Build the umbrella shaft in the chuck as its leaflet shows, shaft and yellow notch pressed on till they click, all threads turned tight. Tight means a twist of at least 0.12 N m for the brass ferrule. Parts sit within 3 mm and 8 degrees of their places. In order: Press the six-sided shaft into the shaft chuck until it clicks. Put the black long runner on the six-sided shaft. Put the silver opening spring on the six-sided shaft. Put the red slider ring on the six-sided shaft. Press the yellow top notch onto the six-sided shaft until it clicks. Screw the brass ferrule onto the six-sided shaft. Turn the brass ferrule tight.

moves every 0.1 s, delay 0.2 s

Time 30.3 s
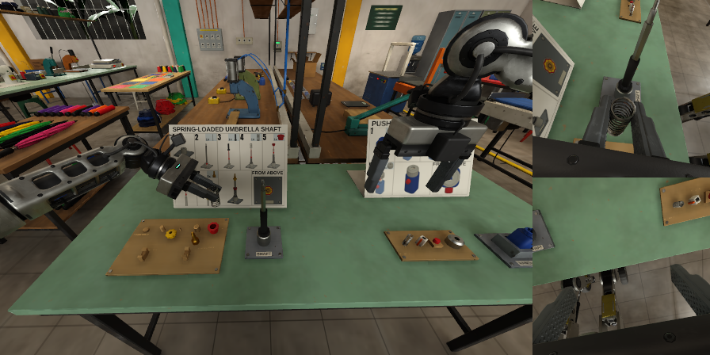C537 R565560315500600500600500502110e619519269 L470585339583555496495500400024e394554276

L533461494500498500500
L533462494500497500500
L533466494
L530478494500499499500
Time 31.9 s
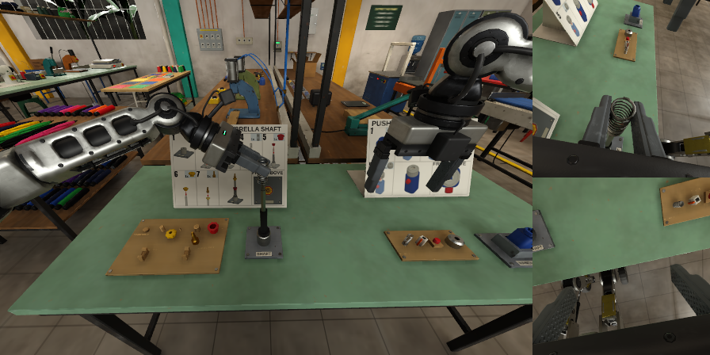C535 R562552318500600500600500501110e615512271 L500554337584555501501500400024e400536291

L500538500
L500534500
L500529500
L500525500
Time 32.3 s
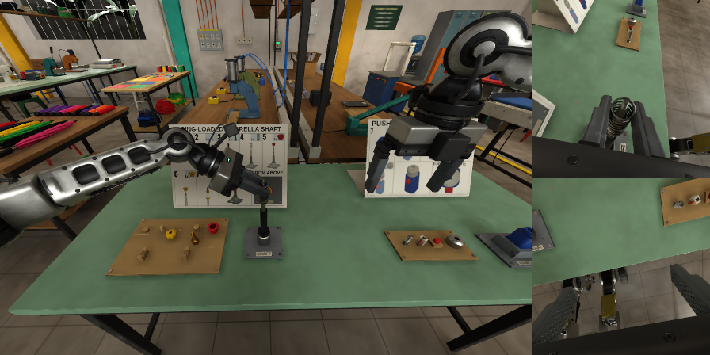C535 R562552318500600500600500501110e615512271 L500570337584555501501500400024e399544289

L500526500500500501500
L500529500
L500531500
L500532500e503512497
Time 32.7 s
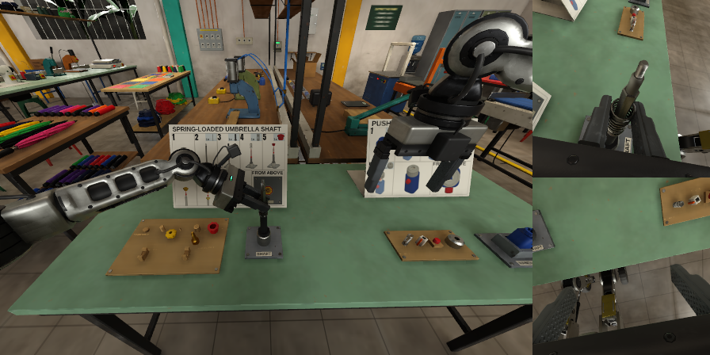C535 R562552318500600500600500501110e615512271 L500582337583555501501500400024e400550288

L500527500
L500521500
L500513500
L500506500500500500517
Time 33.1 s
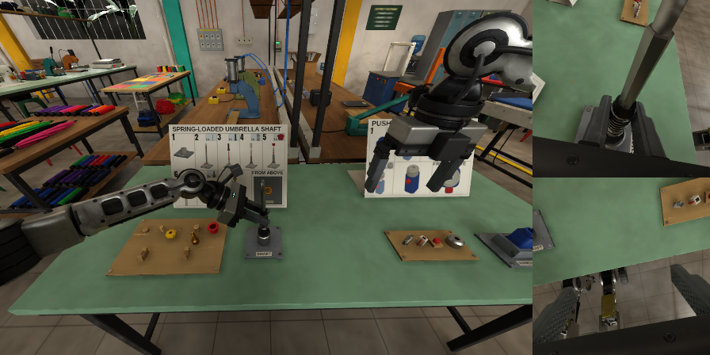C535 R562552318500600500600500501110e615512271 L500594337583555501501500400024e402555287

hold
hold
L500500500
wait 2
L493499500
L484498500
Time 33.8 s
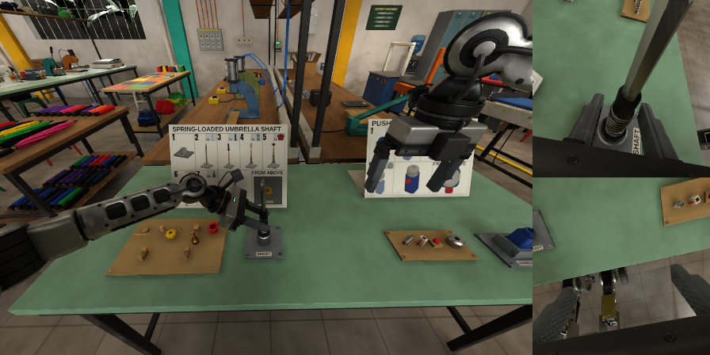C535 R562552318500600500600500501110e615512271 L500597337583555501501500400041e403557287

L471499502500499501500
L460502504500498503506
L453508507500497506500
L450514509499496508506
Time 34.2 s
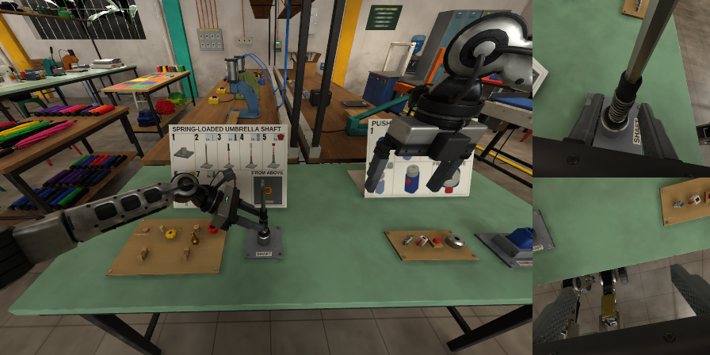C535 R562552318500600500600500501110e615512271 L493596337583556501502500400041e399556284

L449517511499495509500
L450518511499495510504
L452517511499496509500
L456515510499496508500
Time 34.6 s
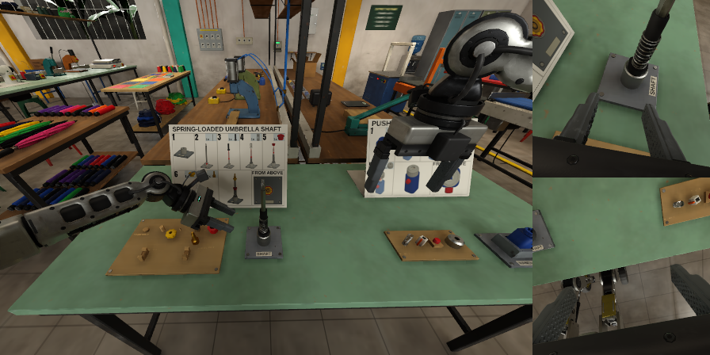C535 R562552318500600500600500501110e615512271 L472601341576564506508500400051e391554278

L467512508499497507500
L479508505500498505500
L490503502500499502500
hold
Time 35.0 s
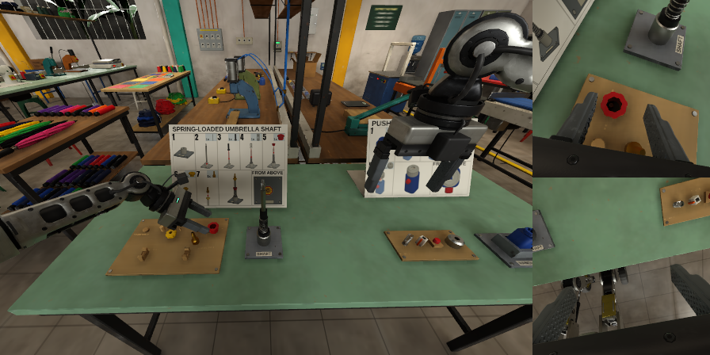C535 R562552318500600500600500501110e615512271 L454608345568573509514500401055e388552276

hold
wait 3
L501500500
hold
hold
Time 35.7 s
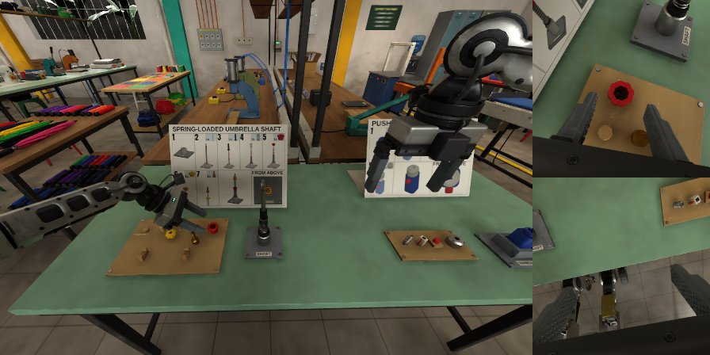C535 R562552318500600500600500501110e615512271 L451609346566574510514500401055e388552275

hold
L502502501
L505505501
L509510501e505501505
L511514502
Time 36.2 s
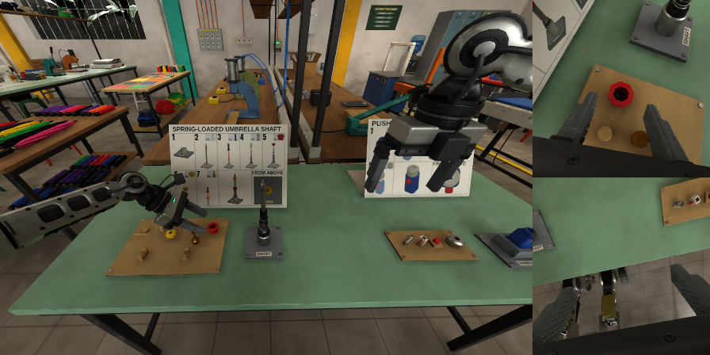C535 R562552318500600500600500501110e615512271 L451609346566574510514500401055e388552276

L512514503
L511513502
L508508501
L504505500
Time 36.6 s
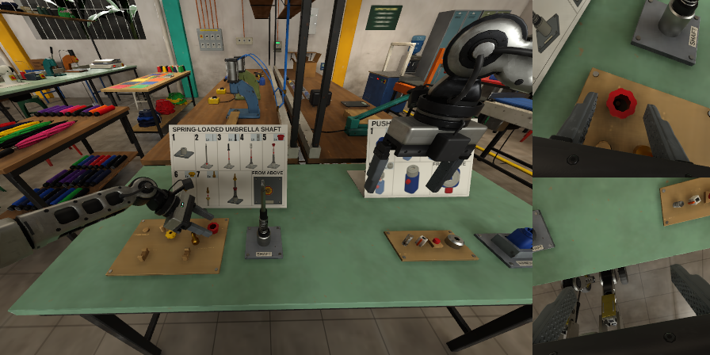C537 R565560315500600500600500502110e619519269 L459622343566574510515500401055e394561273

hold
hold
L500500500500500500460
L500500500500500500460
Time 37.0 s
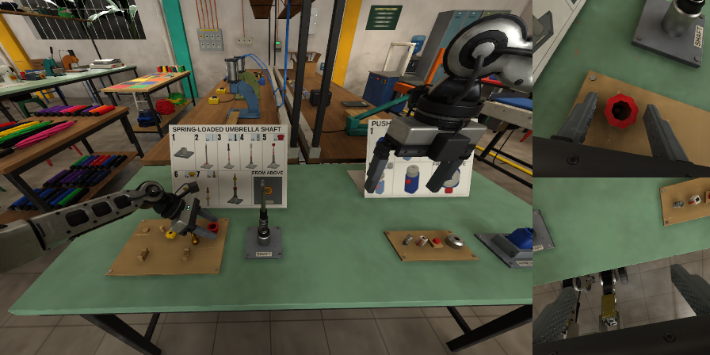C537 R565560315500600500600500502110e619519269 L461625343566574510516500401055e396563274

L500500500500500500460
L500500500500500500490
L500499500500500500490
L500499500500500500490
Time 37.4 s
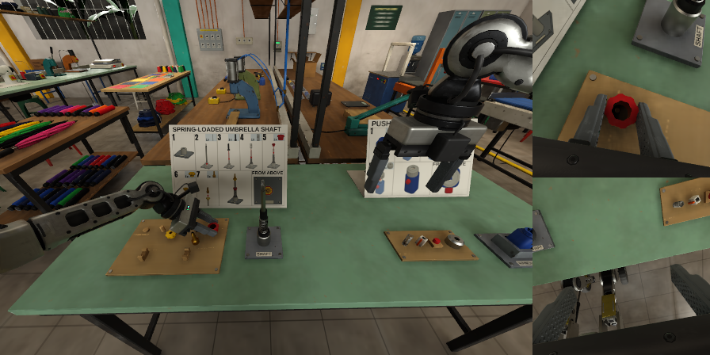C537 R565560315500600500600500502110e619519269 L461625343566574510516500401034e396563274

L500500501
hold
L500500500
hold
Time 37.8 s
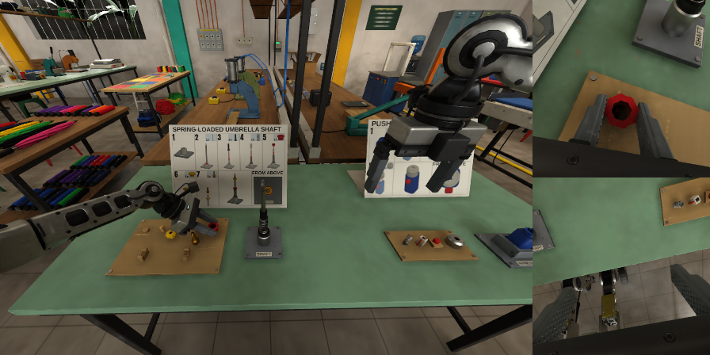C537 R565560315500600500600500502110e619519269 L461625343566574510516500401034e396563274

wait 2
L500494500
L501486500
L505474499500499500500
L511465497
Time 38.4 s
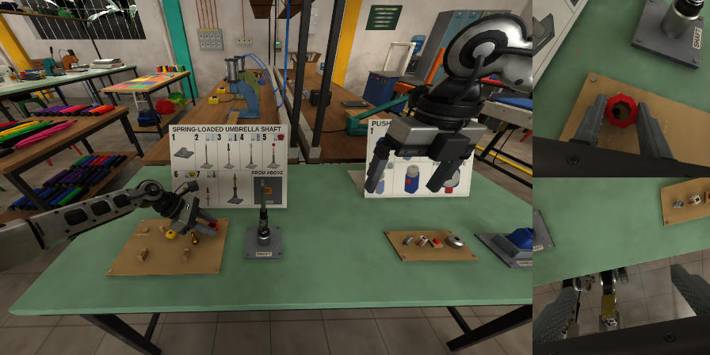C537 R565560315500600500600500502110e619519269 L461623343566574510516500401034e396562274

L518459496500498500500
L524457495500497500500
L527455494500497500500
L528454493500498500500
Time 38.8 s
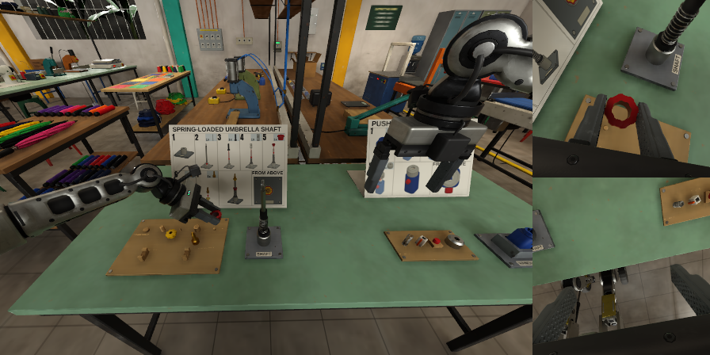C537 R565560315500600500600500502110e619519269 L465610342566574512518500402034e393556274

L528453493500498500500
L528453494500497499500
L528454494500497499500e508476512
L528455494500497500500e509476512
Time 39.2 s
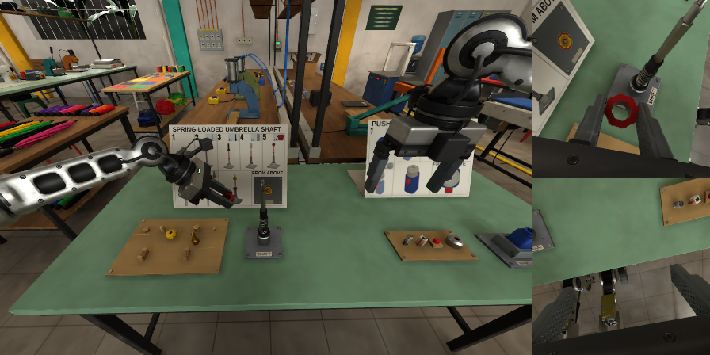C537 R565560315500600500600500502110e619519269 L479587339565574515522500402034e394548277

L528456494500497500500
L527460493500497500500
L527472493
L526485494500499499500
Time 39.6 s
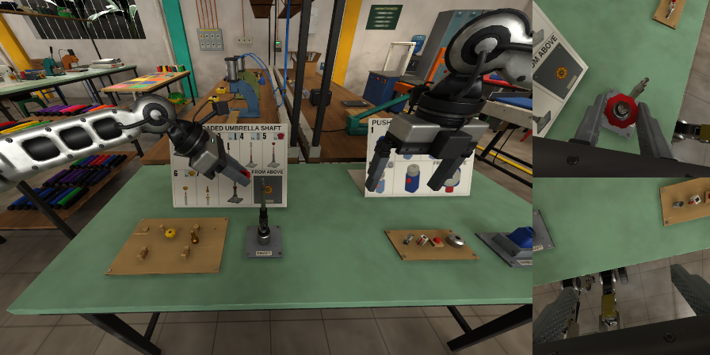C535 R562551318500600500600500501110e615511271 L488559340565574517526500403034e394530287

L520497496
L512502497
L506503498
hold
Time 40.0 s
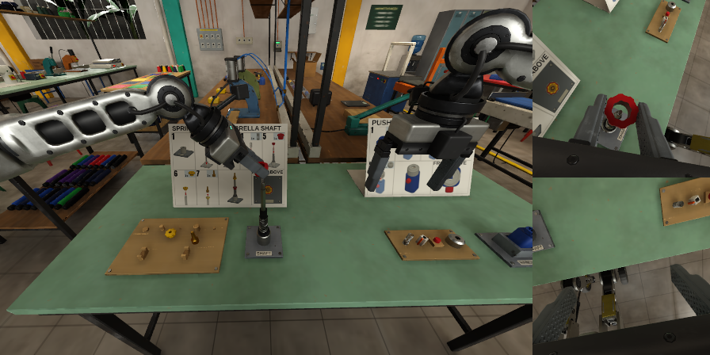C535 R562551318500600500600500501110e615511271 L497554338565574518527500404034e400526292

hold
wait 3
L499500501
hold
hold
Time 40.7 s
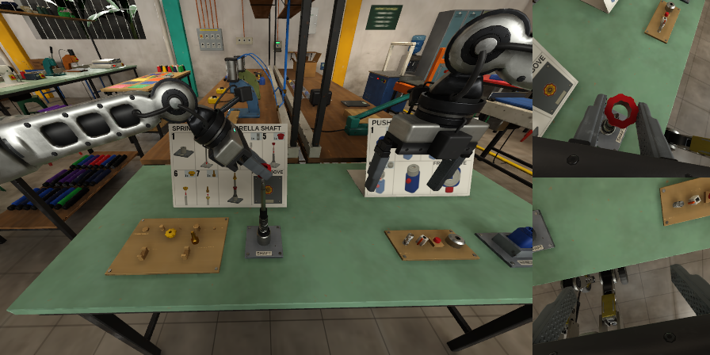C535 R562551318500600500600500501110e615511271 L499554337565574518527500404034e401526292

hold
L500503500500500501500
L500507500
L500516499
L500525499
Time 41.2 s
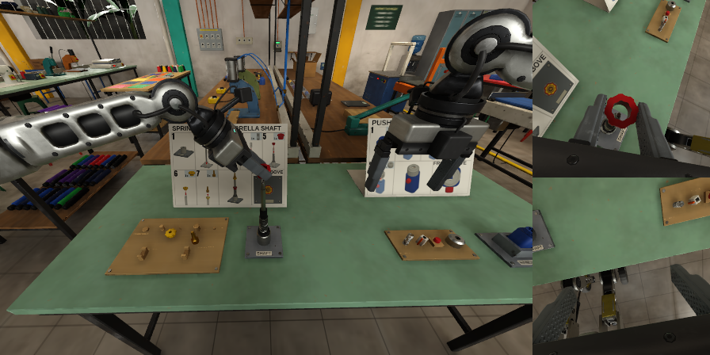C535 R562551318500600500600500501110e615511271 L499555337564574518527500404034e401526293

L499532500
L500536500
L500537500
L500534500
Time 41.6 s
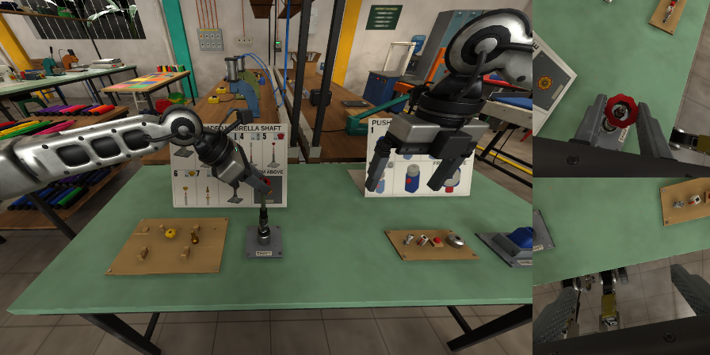C535 R562551318500600500600500501110e615511271 L498567337564574518527500404034e401531292

L500528500e501510499
L500523500e502506500
L500518500
L500515500
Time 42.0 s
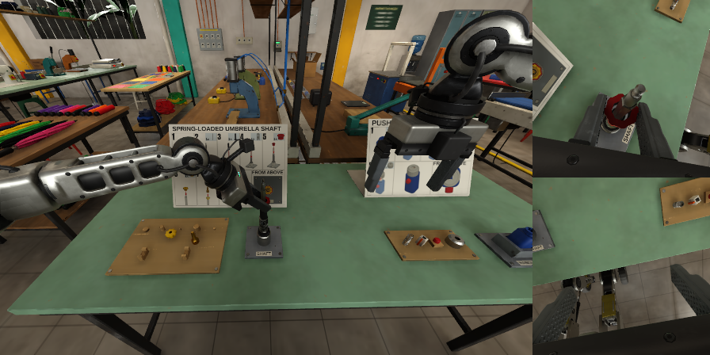C535 R562552318500600500600500501110e615512271 L499581337564574518527500404034e401538291

L500513500
L500511500
L500508500
L500505500500500500517
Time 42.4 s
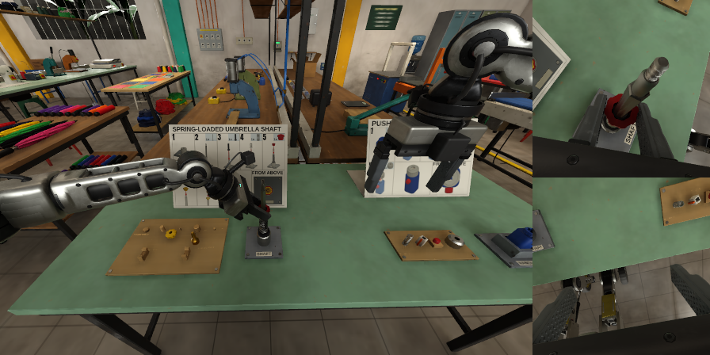C535 R562552318500600500600500501110e615512271 L499588337564574518527500404034e401541291

hold
hold
hold
hold
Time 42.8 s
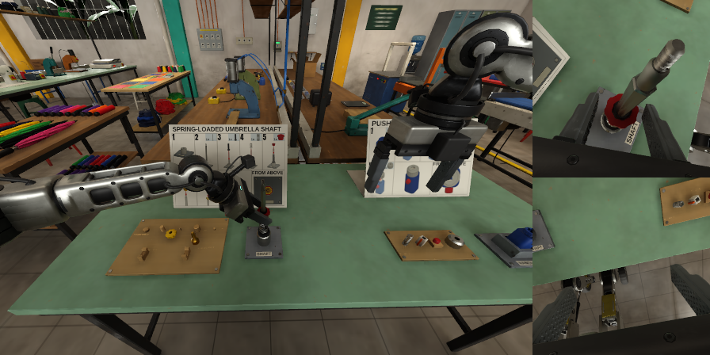C535 R562552318500600500600500501110e615512271 L499590337564574518527500404051e401542291

hold
L493499498
L484498496
L471499495499500503500
L460501495498501506500
L453507498498502510500
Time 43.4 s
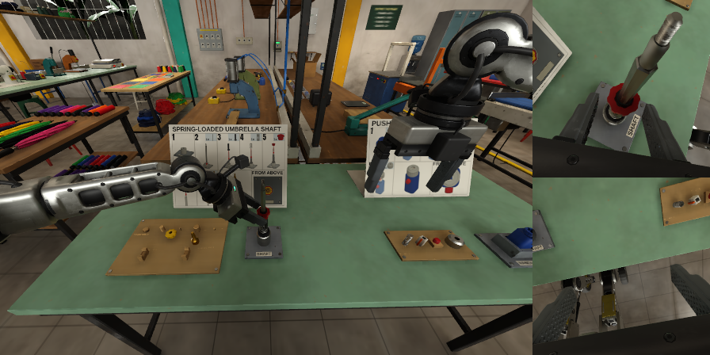C535 R562552318500600500600500501110e615512271 L494589336564575518527500404051e398542289

L449514502497503513500
L447518504496503516500
L447518505496503517500
L447518506496503518500
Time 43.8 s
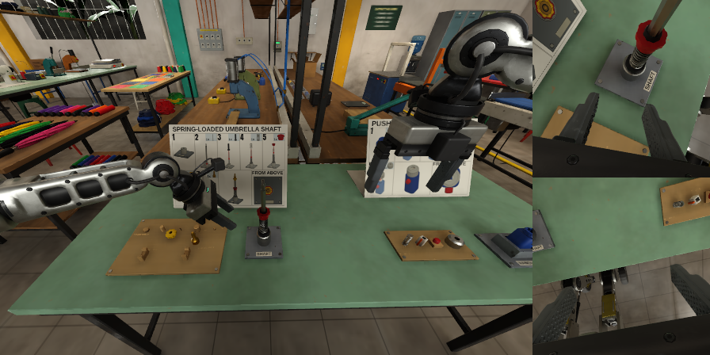C535 R562552318500600500600500501110e615512271 L473593336551585513524501403051e390539283

L447518506496503518500e498492499
L447518506497503518500e498492499
L447518506497503517500
L449517506496502517500
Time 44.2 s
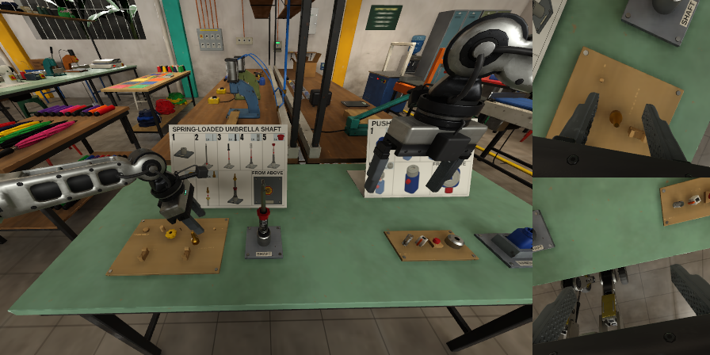C537 R565560315500600500600500502110e619519269 L456608334531595508521501402051e392544276

L453515505496502516500
L465511504498502512500
L477507503499501508500
L489503501499501504500
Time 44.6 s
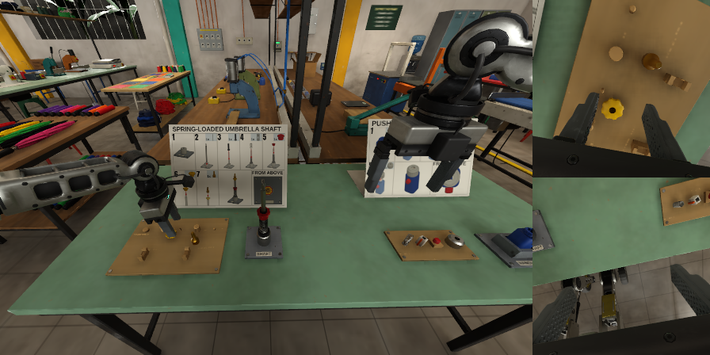C535 R562552318500600500600500501110e615512271 L429608341505600501515500401051e388535281

hold
hold
hold
hold
L500505500
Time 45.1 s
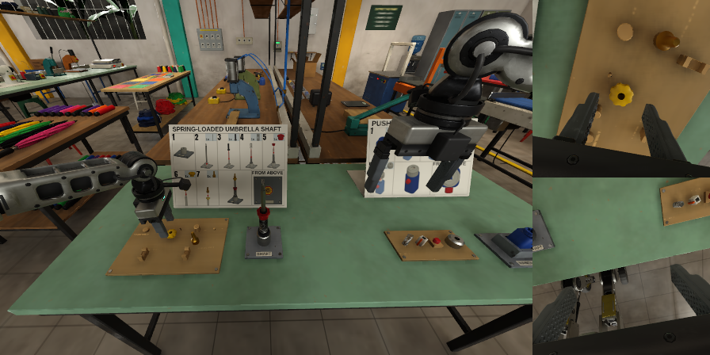C535 R562552318500600500600500501110e615512271 L425609341500600500514500401051e389536282

L500511500
L501518500500499500500
L501521501
L501517500
L500510500
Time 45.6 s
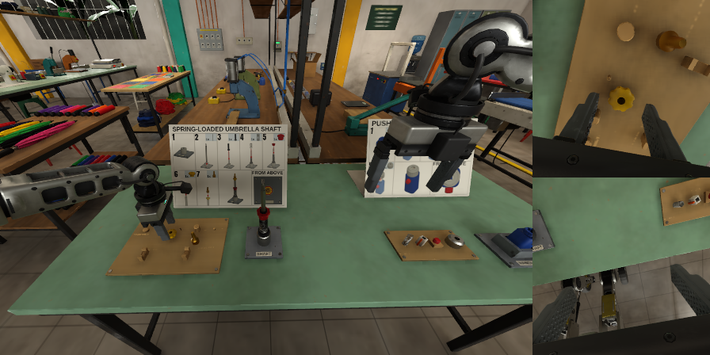C535 R562552318500600500600500501110e615512271 L425612341500600500514500401051e390537282

L500504500
hold
hold
L500500500500500500460
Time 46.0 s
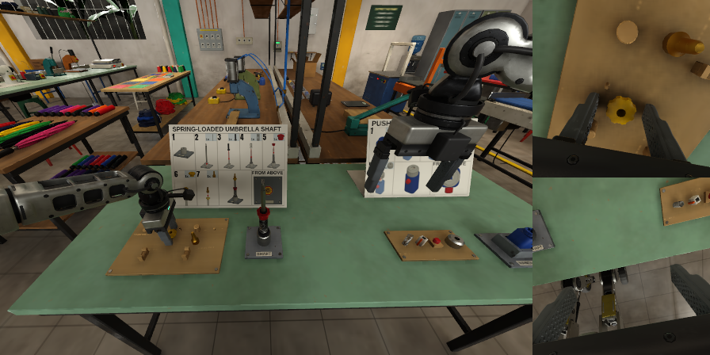C535 R562552318500600500600500501110e615512271 L425619341500600500515500401051e391540283

L500500500500500500460
L500500500500500500460
L500500500500500500490
L500500500500500500490
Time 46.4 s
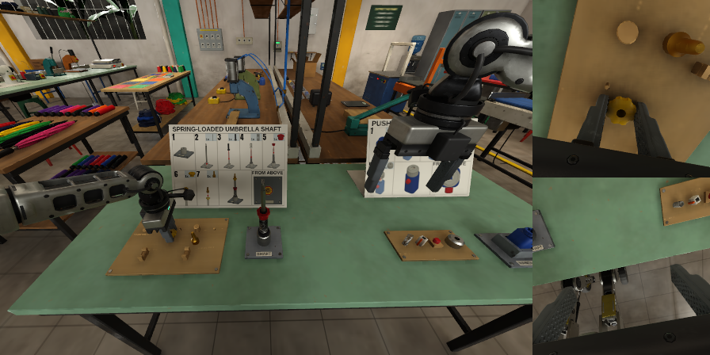C535 R562552318500600500600500501110e615512271 L425619341500600500515500401031e391540283

L500500500500500500490
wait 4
L500494500
L501488500
L507478500
L514471499500499500500
L525466498
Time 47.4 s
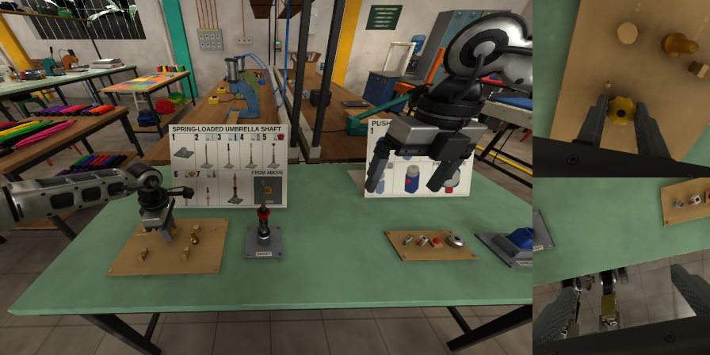C535 R562552318500600500600500501110e615512271 L425616341500600500515500401031e390539282

L534465498500498500500e510483512
L539465498
L540465498500498500500
L540466498500497500500
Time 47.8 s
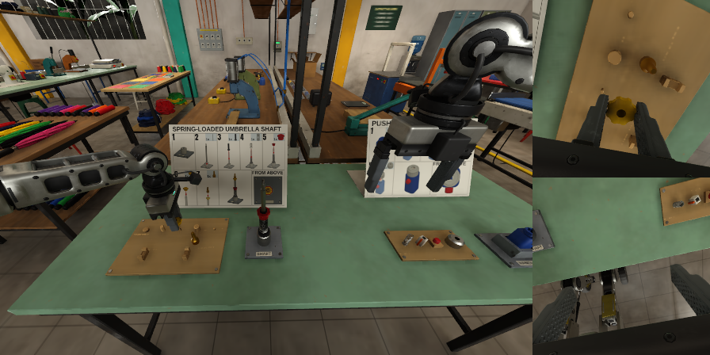C535 R562552318500600500600500501110e615512271 L435602341500600500517500401031e392533285

L539467497
L539466498499498500500
L539466498499498500500
L540466498500498500500
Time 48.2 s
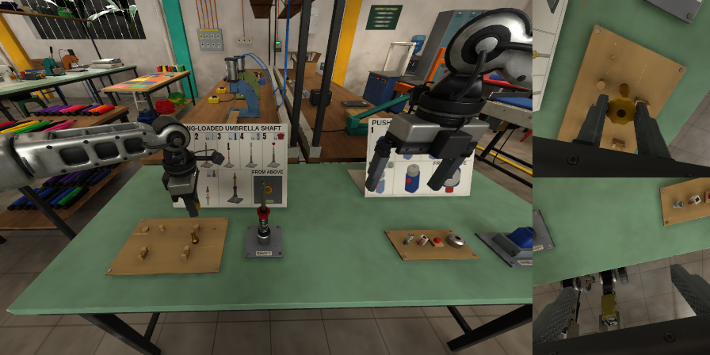C535 R562551318500600500600500501110e615511271 L450588340500600501520501402031e399526291

L540466498500498500500
L539466498500498500500
L539467497500498499500
L539468497500498499500
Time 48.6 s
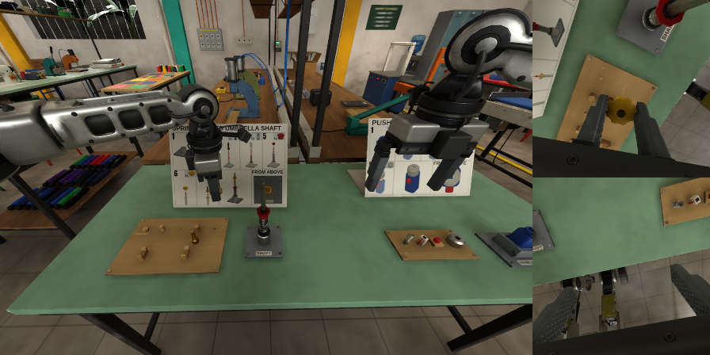C535 R562551318500600500600500501110e615511271 L470572339499600500523500403031e411519297

L539470498500498500500
L536481498
L531492498500499500500
L521500499
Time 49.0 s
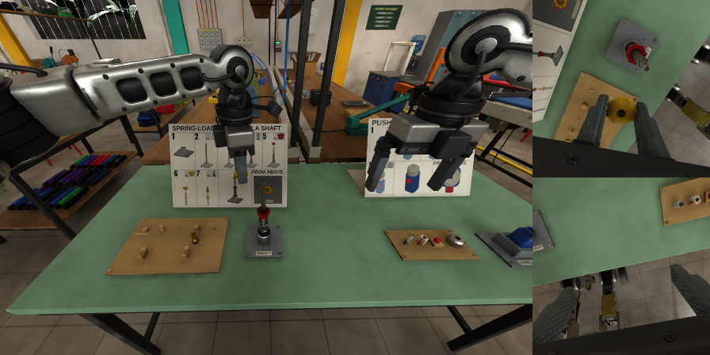C535 R562551318500600500600500501110e615511271 L487558337500600500526500404031e425512301

L512503500
L505503500
hold
hold
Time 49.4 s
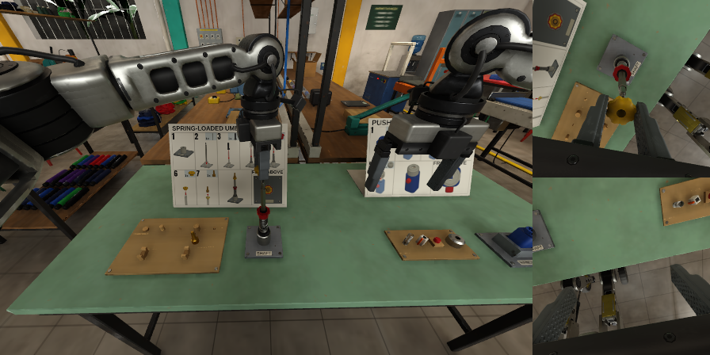C535 R562551318500600500600500501110e615511271 L496556337500600499527500404031e434511303

L500502500
L500504500
L500506500501500500500
L500508500
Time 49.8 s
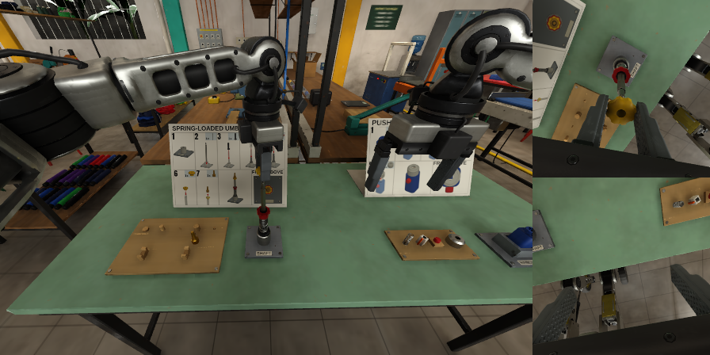C535 R562551318500600500600500501110e615511271 L497557337500600500527500404031e434511303

L500509500
L500510500
L500511500
L500511500
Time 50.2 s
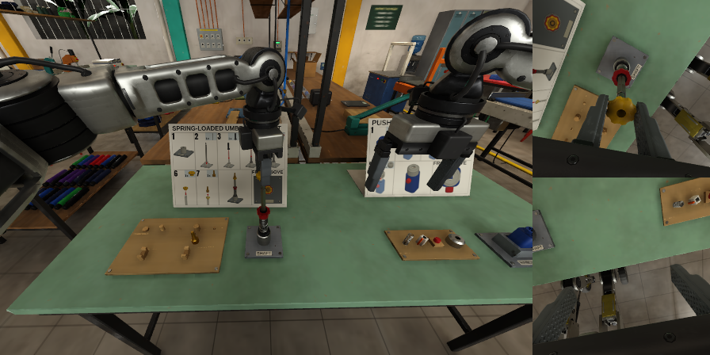C535 R562551318500600500600500501110e615511271 L497560337500600500527500404031e434513303

L500511500
L500512500
L500511500
L500509500
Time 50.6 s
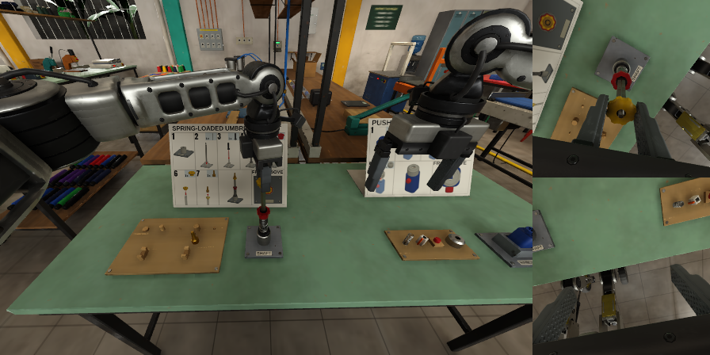C535 R562551318500600500600500501110e615511271 L497565337500600500527500404031e433515303

L500511500
L500512500
hold
hold
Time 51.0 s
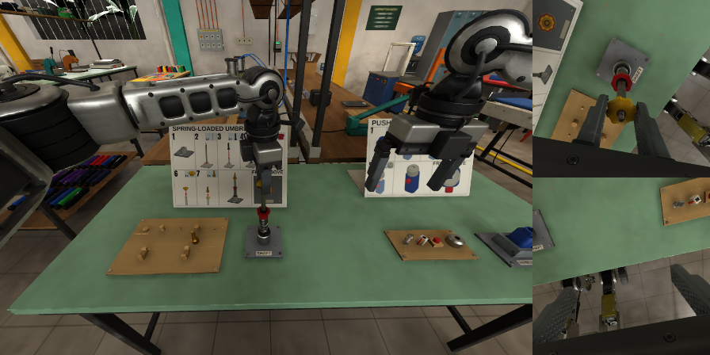C537 R566559314500600500600500501110e619519268 L501574333500600501527501404031e437523300

hold
L500508500
L500507500
L500504500
L500500500
L500499500
L500497500
